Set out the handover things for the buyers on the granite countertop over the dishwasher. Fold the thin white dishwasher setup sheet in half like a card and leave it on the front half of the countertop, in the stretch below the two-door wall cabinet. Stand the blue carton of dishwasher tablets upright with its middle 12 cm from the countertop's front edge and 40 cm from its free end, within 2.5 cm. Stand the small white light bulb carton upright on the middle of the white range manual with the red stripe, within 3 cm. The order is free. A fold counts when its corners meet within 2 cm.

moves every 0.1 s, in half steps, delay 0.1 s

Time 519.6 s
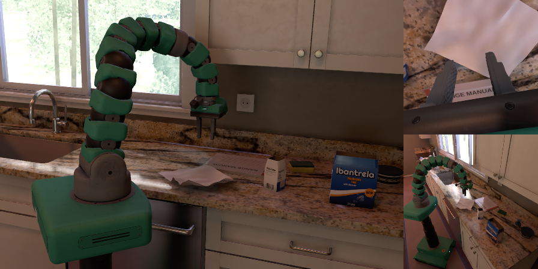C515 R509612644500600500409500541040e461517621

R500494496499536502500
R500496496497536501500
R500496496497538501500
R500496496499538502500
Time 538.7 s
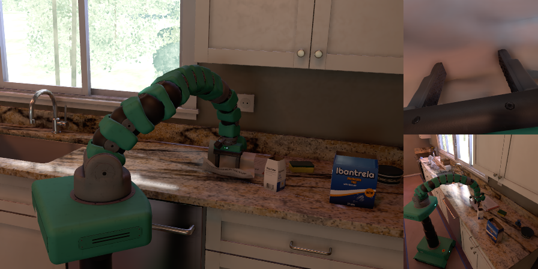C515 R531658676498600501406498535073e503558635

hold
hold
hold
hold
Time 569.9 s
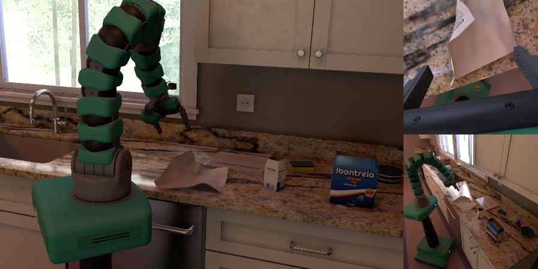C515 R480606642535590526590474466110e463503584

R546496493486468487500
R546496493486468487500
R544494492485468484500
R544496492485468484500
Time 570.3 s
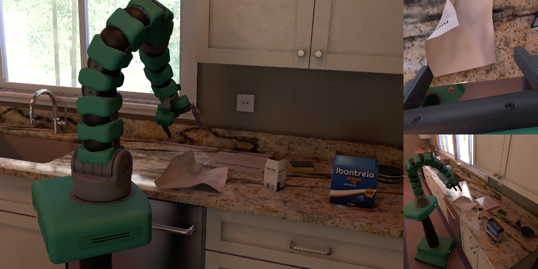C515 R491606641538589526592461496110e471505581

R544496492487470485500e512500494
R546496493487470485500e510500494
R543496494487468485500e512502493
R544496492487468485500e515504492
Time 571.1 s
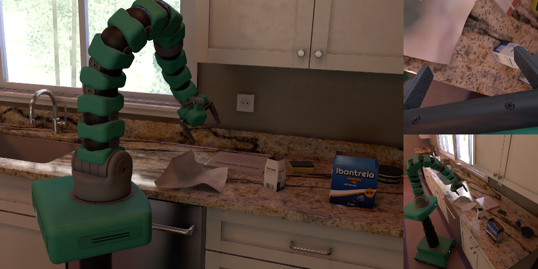C515 R510606638543586528571448548110e478507577

R543496494487468485500
R545496495487468485500
R543496494487470485500
R543496494485468484500
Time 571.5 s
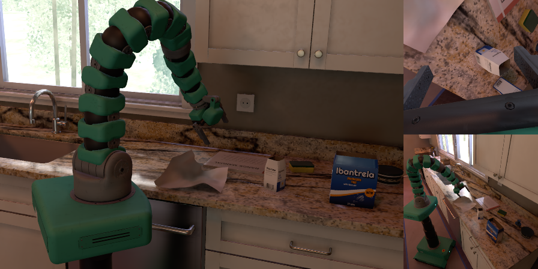C515 R520606637545584530551448568110e482507575

R543494494487468485500
R543494494487468485500
R544496492486468487500
R543498494486468487500
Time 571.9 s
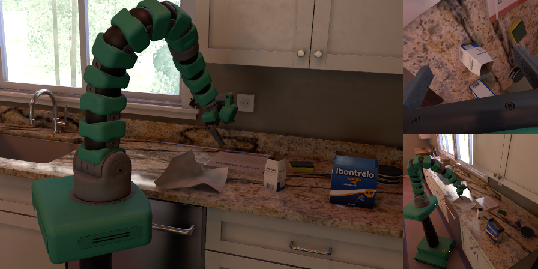C515 R529605636546582533527452583110e487508573

R543500494487470485500
R540502495487468485500
R543506494487468485500
R544508492487468485500
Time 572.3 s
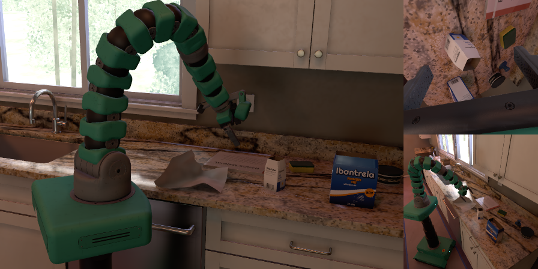C515 R539606635546581536501459591110e492510572

R540510495485468484500
R543512494486468487500e532516498
R543518494486468487500e539524492
R544522492487468485500e536522499
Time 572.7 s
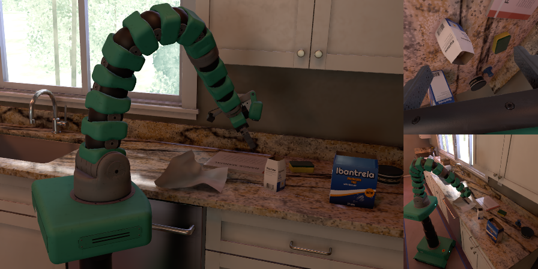C515 R548610633545581538474471592110e499514571

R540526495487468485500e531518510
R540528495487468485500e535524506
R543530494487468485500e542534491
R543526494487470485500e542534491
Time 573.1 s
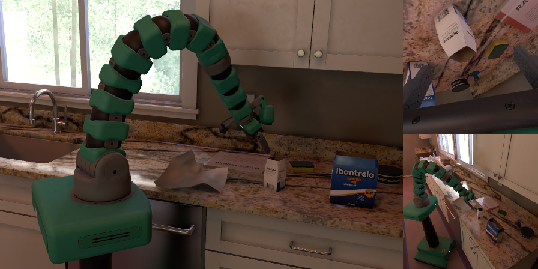C515 R557617632544580541449484585110e507520571

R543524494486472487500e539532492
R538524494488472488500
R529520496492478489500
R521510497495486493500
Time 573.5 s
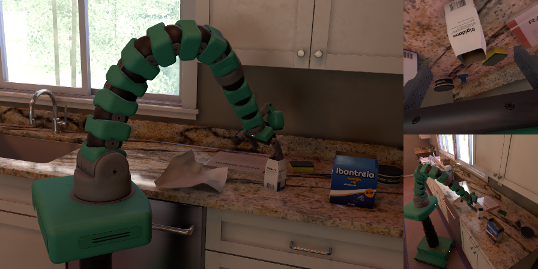C515 R566623631541580543431497572110e515527568

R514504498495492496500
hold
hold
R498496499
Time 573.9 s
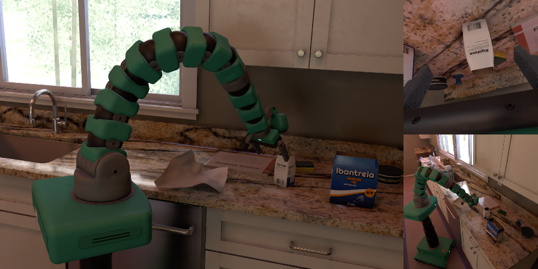C515 R568624631541580543427500569110e517529566

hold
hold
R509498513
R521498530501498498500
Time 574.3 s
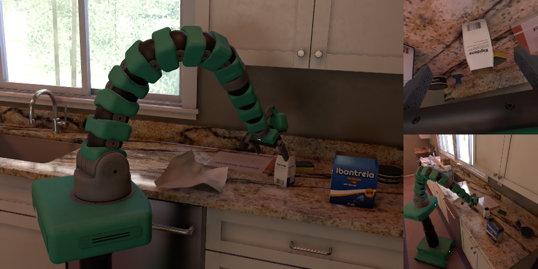C515 R568624631541580543427500569110e517530567

R534506550
R544514561504500497500
R548536565509500491500
R550552562511500486500
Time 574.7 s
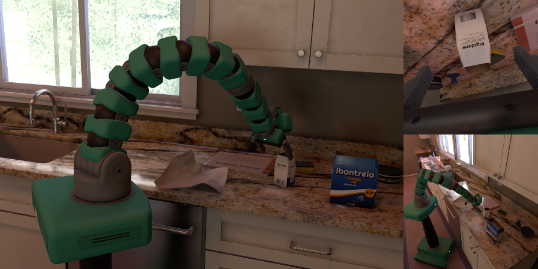C515 R576627642541579546426499568110e522539576

R541564553512498488500
R537562538510498489500
R531546524506500492500
R520528518
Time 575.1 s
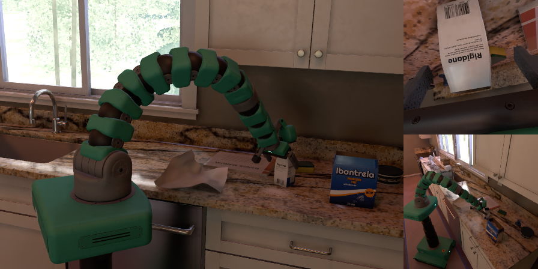C515 R584641652546572552426500567110e526553585

R513510511
hold
R502494501
hold
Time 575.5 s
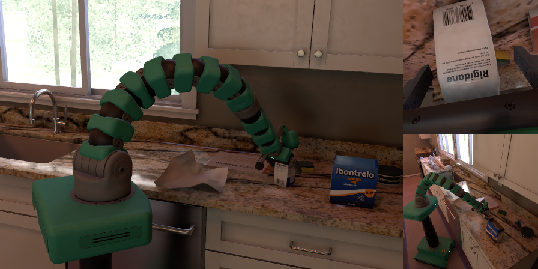C515 R586644654547571552426500567110e527554588

R500498500501500498500
hold
R498496499500500500492
hold
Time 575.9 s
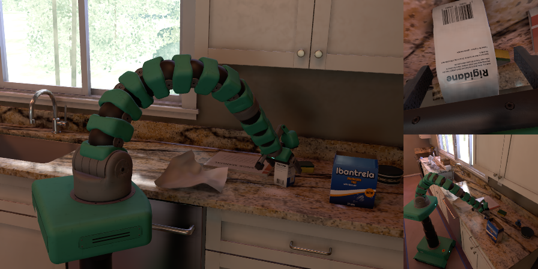C515 R586644654548571552426500567110e526555587

R500498500500500500492
R500498500500500500492
hold
R498496499500500500492
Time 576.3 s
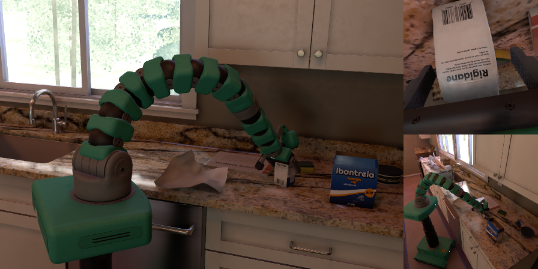C515 R586644654547571552426500567102e527555588

R498496499500500500492
hold
R500496500501500498492
hold
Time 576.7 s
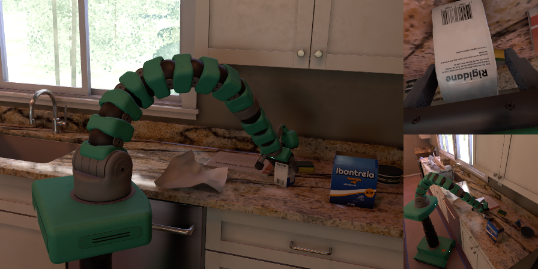C515 R586644654548571552426500567079e526555587

R498498499500500500492
hold
R498498499500500500492
hold
